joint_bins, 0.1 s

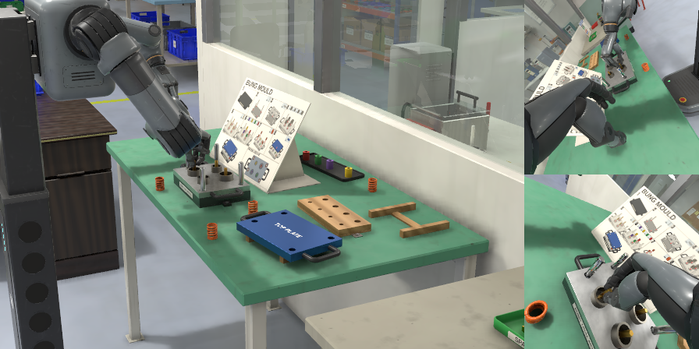R joints 30 23 -80 101 -4 -59 65, 415 120 90, 5 7 -100, 84 54 8, 1, tips 17 35 124, 24 55 126, 6 50 122, -14 43 56. L joints -7 89 -12 103 123 -60 -79, 417 421 192, 0 0 -100, -27 96 0, 61, tips 17 -8 124, 27 -85 125, 6 -86 125, -13 -40 67. Torso joints 821. Base. Camera -330 -2001 828, 39 86 -33, 91 -42 -1

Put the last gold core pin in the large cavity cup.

128 128 128 126 127 129 128 0 128 128 128 128 128 128 128 128 128 128 128 128 128 128 128 128 128 128 128 161 128 128 128 128 128 128 128 128 128 128 128 128 128 128 128 128
